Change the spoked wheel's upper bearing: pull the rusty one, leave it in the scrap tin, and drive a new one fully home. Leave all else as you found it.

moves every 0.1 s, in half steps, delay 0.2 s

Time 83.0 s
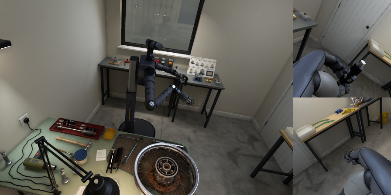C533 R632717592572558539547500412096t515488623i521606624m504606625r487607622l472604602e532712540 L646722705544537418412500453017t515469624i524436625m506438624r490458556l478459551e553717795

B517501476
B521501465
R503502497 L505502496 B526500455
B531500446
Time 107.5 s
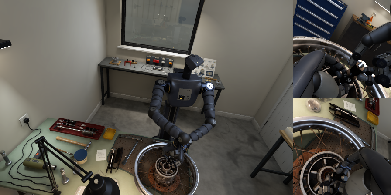C533 R566738426523597489413526541016t515531624i523560625m507564625r490543556l478542551e535691487 L568750426412540474470497596017t514469623i523436626m507437624r490458556l478459551e663725515

Rt500492501i500512501r500498506l500498505
Ri500506500r500499504
Ri500501500r500500503l500500502
R500500500500496500500i500499500r500500502l501500502
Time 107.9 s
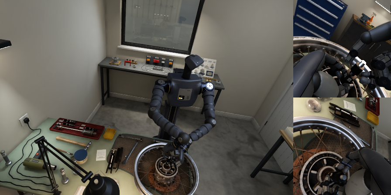C533 R566738426524597489413526541036t515522624i524573625m507571625r490540560l478539555e535691488 L568750426412540474470497595017t515468623i523436626m506437624r490458556l478459551e663725515

R499500498500486500500r500500502
R499500498500472500500r500500502e484494503
R499500498498452501500r500500502l500500502e473482501
R499500498500434500500r500500502
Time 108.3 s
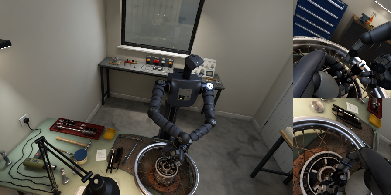C533 R566738426525597491410526534036t515521625i523573625m507572625r490540563l479539557e535691488 L568750426412540474470497595017t515468623i523436626m506437624r490458556l478459551e663725515

R499500496500418500500r500500502l500500502
R501500496500408500500e452492514
R501500496500406500500
R501498496500406500500
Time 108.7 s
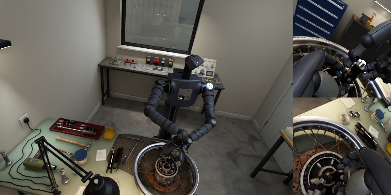C533 R566738425525597505405526482036t515521625i523573625m507572625r490540565l478539559e527688489 L568750426412540474470497595017t515468623i523436626m506437624r490458556l478459551e663725515

R501500497500406500500
R504502499500404500500
R504500499500404500500
R504500499500406500500
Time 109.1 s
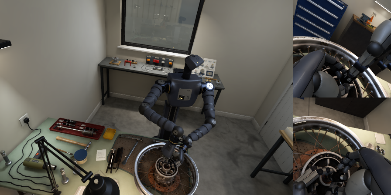C533 R566738425515597521441526423036t515521625i523573625m507572625r490540566l479539559e517687492 L568750426412540474470497595017t515468623i523436626m506437624r490458556l478459551e663725515

R502500499500406500500
R502500499502404499500e482498510
R503500501502404499500
R504500501499404498500
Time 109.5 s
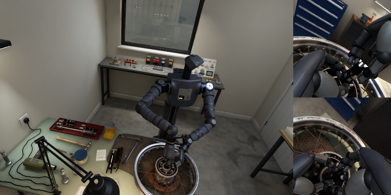C533 R566738425498597526507526404036t515521625i523573625m507572625r490540566l479539559e511688496 L568750426412540474470497595017t515468623i523436626m506437624r490458556l478459551e663725515

R503502501499404498500
R503500503500404500500
R503500503498404501500
R501500504498404501500
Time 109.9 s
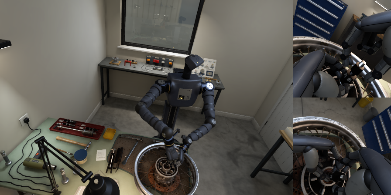C533 R566738425481596519570526434036t515521625i523573625m507572625r490540566l479539559e511689496 L568750426412540474470497595017t515468623i523436626m506437624r490458556l478459551e663725515

R499500504500404500500e540492480
R499500503500404500500
R499500503500404500500
R501500504500410500500
